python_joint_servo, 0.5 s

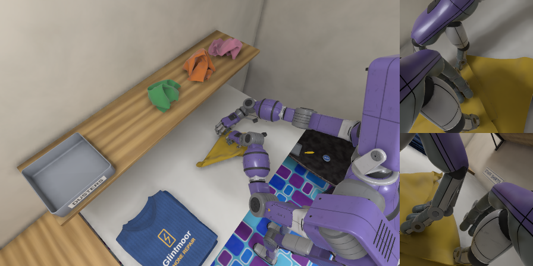R joints 77 18 -50 30 118 -59 -95, 629 -91 804, 15 39 -91, 32 85 42, 26, tips 15 27 124, 21 68 126, 4 68 125, -13 68 122. L joints 56 -1 -49 81 1 -73 39, 532 -84 803, 0 -1 -100, -98 21 0, 26, tips 15 -26 125, 21 -67 126, 4 -68 126, -13 -68 122. Torso joints 449. Base. Camera 288 509 1826, 36 -42 -83, -76 -65 0
right.servo_j([1.336, 0.313, -0.868, 0.526, 2.052, -1.022, -1.663])
right.gripper.move(0.026)
right.move_thumb(0.015, 0.027, 0.124)
right.move_index(0.021, 0.068, 0.126)
right.move_middle(0.004, 0.068, 0.125)
right.move_ring(-0.013, 0.068, 0.122)
left.servo_j([0.980, -0.015, -0.859, 1.414, 0.025, -1.281, 0.681])
left.gripper.move(0.026)
left.move_thumb(0.015, -0.026, 0.125)
left.move_index(0.021, -0.067, 0.126)
left.move_middle(0.004, -0.068, 0.126)
left.move_ring(-0.013, -0.068, 0.122)
torso.move(0.449)
base.move(0.000, 0.000, 0.000)

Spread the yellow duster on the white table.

right.servo_j([1.338, 0.308, -0.866, 0.515, 2.053, -1.025, -1.670])
right.gripper.move(0.029)
right.move_thumb(0.014, 0.023, 0.125)
right.move_index(0.021, 0.068, 0.125)
left.servo_j([0.975, -0.016, -0.861, 1.399, 0.020, -1.264, 0.684])
